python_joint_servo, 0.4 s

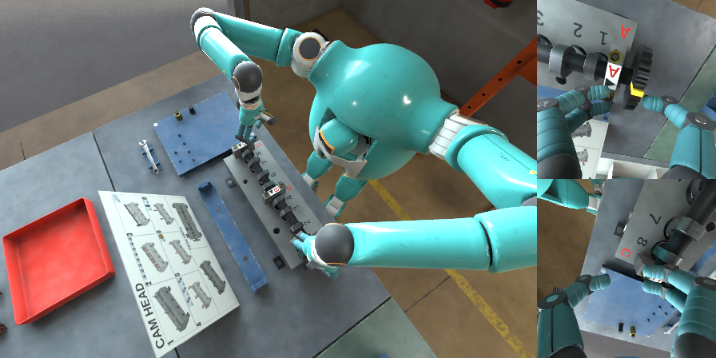R joints 78 84 -42 140 109 -97 65, 292 -238 152, 0 0 -100, 98 21 0, 40, tips 0 -29 130, 12 28 130, -12 28 131. L joints 136 57 -122 100 -54 65 139, 469 156 153, 0 -1 -100, 4 100 -1, 39, tips 0 29 129, 12 -28 130, -12 -28 130. Torso joints 470. Base. Camera 597 123 822, -29 -29 -91, -68 73 -1
right.servo_j([1.355, 1.465, -0.739, 2.443, 1.898, -1.699, 1.126])
right.gripper.move(0.040)
right.move_thumb(0.000, -0.029, 0.130)
right.move_index(0.012, 0.028, 0.130)
right.move_middle(-0.012, 0.028, 0.131)
left.servo_j([2.368, 0.991, -2.122, 1.748, -0.949, 1.131, 2.420])
left.gripper.move(0.039)
left.move_thumb(0.000, 0.029, 0.129)
left.move_index(0.012, -0.028, 0.130)
left.move_middle(-0.012, -0.028, 0.130)
torso.move(0.470)
base.move(0.000, 0.000, 0.000)

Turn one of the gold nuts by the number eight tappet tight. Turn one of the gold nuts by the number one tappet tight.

right.servo_j([1.343, 1.467, -0.742, 2.445, 1.885, -1.692, 1.121])
right.move_index(0.012, 0.028, 0.131)
left.servo_j([2.360, 0.987, -2.123, 1.746, -0.954, 1.123, 2.420])
left.move_middle(-0.012, -0.028, 0.131)
